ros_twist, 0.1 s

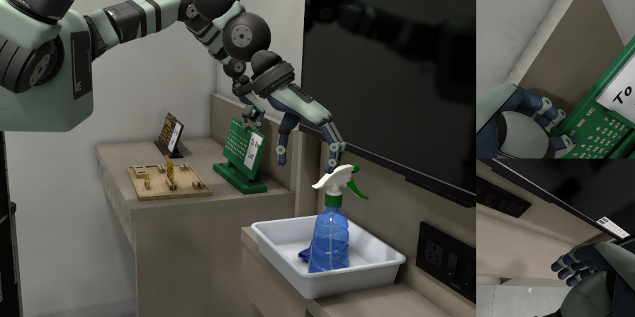R 538 -321 299, -1 1 -100, 93 -36 -1, 61, tips 13 3 105, 17 76 105, 3 76 105, -11 76 102. L 494 565 163, -25 -4 -97, -93 -28 25, 4, tips 13 -29 104, 20 -46 105, 6 -45 106, -8 -36 47. Base. Camera 415 -1110 507, 3 97 -25, 100 -2 2

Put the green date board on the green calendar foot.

right_twist: {linear: {x: 0.000, y: 0.000, z: 0.000}, angular: {x: 0.00, y: 0.00, z: 0.00}}
right_gripper: {position: 0.061}
right_thumb: {thumb_x: 0.000, thumb_y: 0.000, thumb_z: 0.000}
right_index: {index_x: 0.000, index_y: 0.000, index_z: 0.000}
right_middle: {middle_x: 0.000, middle_y: 0.000, middle_z: 0.000}
right_ring: {ring_x: 0.000, ring_y: 0.000, ring_z: 0.000}
left_twist: {linear: {x: 0.004, y: 0.009, z: -0.053}, angular: {x: 0.00, y: 0.00, z: 0.00}}
left_gripper: {position: 0.000}
left_thumb: {thumb_x: 0.000, thumb_y: 0.000, thumb_z: 0.000}
left_index: {index_x: 0.000, index_y: 0.000, index_z: 0.000}
left_middle: {middle_x: 0.000, middle_y: 0.000, middle_z: 0.000}
left_ring: {ring_x: 0.000, ring_y: 0.000, ring_z: 0.000}
cmd_vel: {linear: {x: 0.000, y: 0.000}, angular: {z: 0.00}}
